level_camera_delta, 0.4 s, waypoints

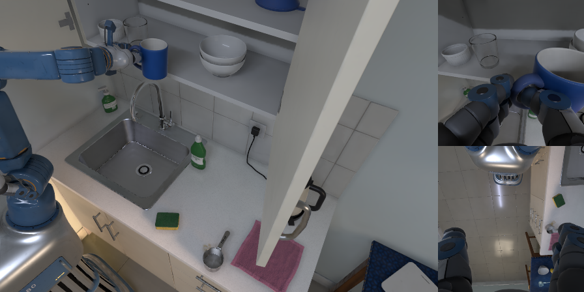R -423 518 273, 0 100 0, 61 0 80, 115, tips 0 -72 116, 15 70 117, -15 70 117. L -241 429 739, 26 36 89, 96 0 -28, 0, tips 0 16 115, 16 -5 118, -15 -8 119. Camera 1112, 4 74 67, 100 -5 0

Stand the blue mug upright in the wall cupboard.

R500500500 L576510631505498493499t500489493i494508494m504515490
